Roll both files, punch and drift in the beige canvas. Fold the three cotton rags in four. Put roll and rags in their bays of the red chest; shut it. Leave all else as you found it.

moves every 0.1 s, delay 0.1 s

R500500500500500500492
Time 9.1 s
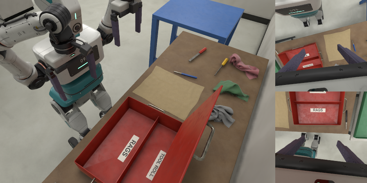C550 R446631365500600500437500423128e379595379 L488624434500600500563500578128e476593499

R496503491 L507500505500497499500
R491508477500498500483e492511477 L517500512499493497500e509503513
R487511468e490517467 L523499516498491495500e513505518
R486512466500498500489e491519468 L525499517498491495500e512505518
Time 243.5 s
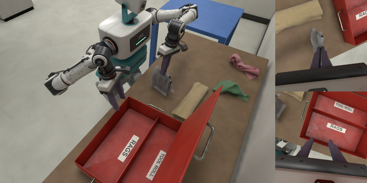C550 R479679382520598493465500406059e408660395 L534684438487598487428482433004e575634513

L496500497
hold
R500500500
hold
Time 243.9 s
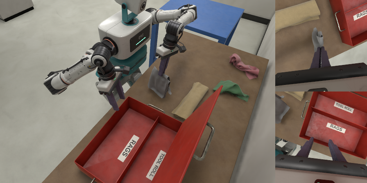C550 R479679382520598493466500406059e407659395 L532684437487598487429481433004e573634511

hold
hold
hold
hold
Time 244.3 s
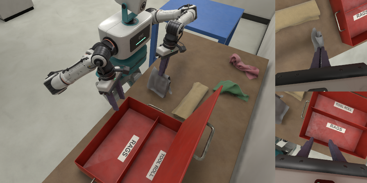C550 R479679382520598493466500406059e407659395 L532684437487598487429481433004e573634511

hold
hold
hold
hold
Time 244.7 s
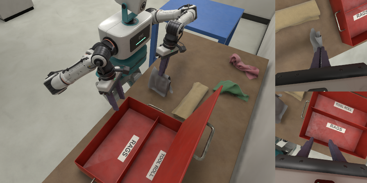C550 R479679382520598493466500406059e407659395 L532684437487598487429481433004e573634512

hold
hold
hold
hold
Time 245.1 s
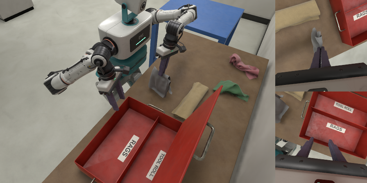C550 R479679382520598493466500406059e407659395 L532684437487598487429481433004e573634512

hold
hold
hold
hold
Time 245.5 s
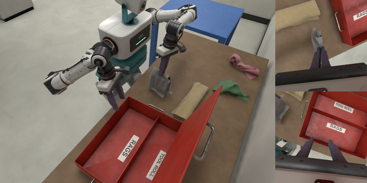C550 R479679382520598493466500406059e407659395 L532684437487598487429481433004e573634512

hold
hold
hold
L495501494499499501500
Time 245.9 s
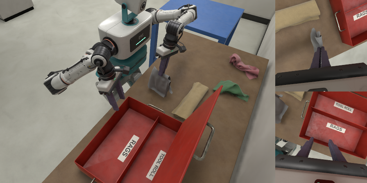C550 R479679382520598493466500406059e407659395 L532684437487598487429481433004e573634512

L490502488499499502500
L485503484499499502500
L484503483
L484503484499500501500
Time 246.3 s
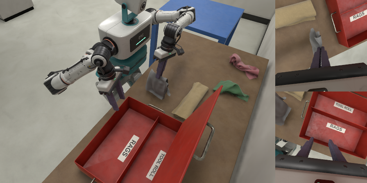C550 R479679382520598493466500406059e407659395 L527685431485598485430479432004e570635508

L485504485498500502500
L488505488498499502500
L492506492498499502500e497501496
L497510497498499502500
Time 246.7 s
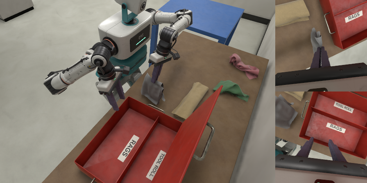C550 R479679382520598493466500406059e407659395 L521687425482597483431476432004e566637503

L501514500497500502500
L504517503497500502500
L504517505498500503500
L506514508497500504500
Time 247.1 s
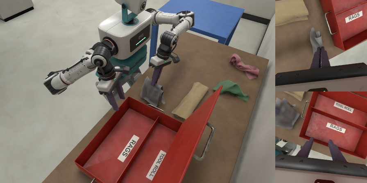C550 R479679382520598493466500406059e407659395 L522694426479596480432471433004e569640504

L510512510495500504500
L513510513495500505500e524511524
L515510515496500505500e524511527
L516510516496500505500
